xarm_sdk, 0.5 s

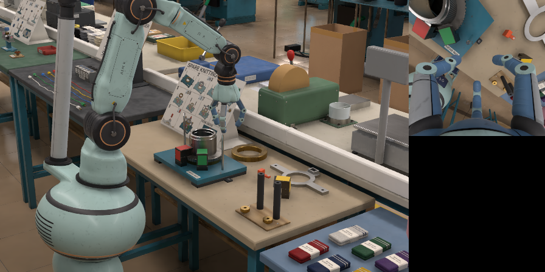R 390 -63 220, 4 5 -100, 17 -98 -4, 66, tips 0 -41 147, 35 20 147, -35 21 146. Base. Camera -891 -1615 937, 57 74 -35, 79 -61 0
arm.set_servo_cartesian([389.6, -62.9, 219.7, -177.8, -2.6, 9.7])
arm.set_gripper_position(393)
arm.move_thumb(0.0, -41.0, 146.7)
arm.move_index(35.2, 20.5, 146.7)
arm.move_middle(-35.2, 20.7, 146.4)
base.move(0.0, 0.0, 0.0)

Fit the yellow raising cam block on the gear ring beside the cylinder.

arm.set_servo_cartesian([441.5, -173.2, 172.4, -178.7, -0.6, -6.2])
arm.set_gripper_position(396)
arm.move_thumb(0.0, -41.5, 146.8)
arm.move_index(35.5, 20.7, 146.8)
arm.move_middle(-35.3, 20.9, 146.4)
